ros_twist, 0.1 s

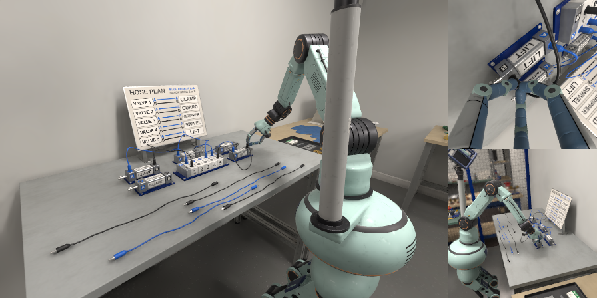R 515 -156 932, 50 40 -77, 66 39 64, 5, tips 0 -18 146, 6 -1 142, -7 0 142. Base. Camera -249 714 1321, 69 -63 -36, -66 -75 3

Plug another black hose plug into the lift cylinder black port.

twist: {linear: {x: 0.000, y: 0.000, z: 0.000}, angular: {x: 0.00, y: 0.00, z: 0.00}}
gripper: {position: 0.021}
thumb: {thumb_x: 0.000, thumb_y: 0.000, thumb_z: 0.000}
index: {index_x: 0.079, index_y: 0.048, index_z: 0.020}
middle: {middle_x: -0.060, middle_y: 0.048, middle_z: 0.020}
cmd_vel: {linear: {x: 0.000, y: 0.000}, angular: {z: 0.00}}
